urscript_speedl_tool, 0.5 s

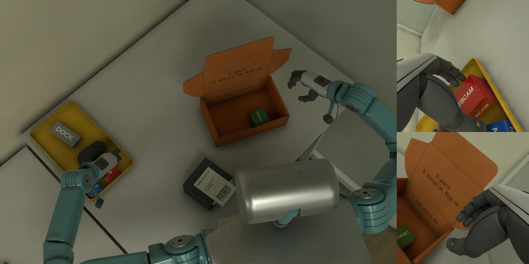R 298 1226 677, -30 94 18, -58 -32 75, 34, tips 16 23 124, 21 71 126, 4 72 125. L -311 1379 475, -20 97 16, -63 0 -78, 77, tips 15 -1 124, 21 -93 126, 4 -92 125. Base. Camera 2180, -1 92 40, 100 1 0

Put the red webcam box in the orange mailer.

speedl(in_tool([0.000, 0.000, 0.000, 0.00, 0.00, 0.00]), a=5) # right
rq_move(166) # right
set_thumb([0.000, 0.000, 0.000]) # right
set_index([0.000, 0.000, 0.000]) # right
set_middle([0.000, 0.000, 0.000]) # right
speedl(in_tool([-0.001, 0.000, -0.003, 0.01, -0.02, 0.00]), a=5) # left
rq_move(156) # left
set_thumb([0.000, -0.036, 0.000]) # left
set_index([0.000, 0.039, 0.000]) # left
set_middle([0.000, 0.037, 0.000]) # left
set_base([0.000, 0.000, 0.000])
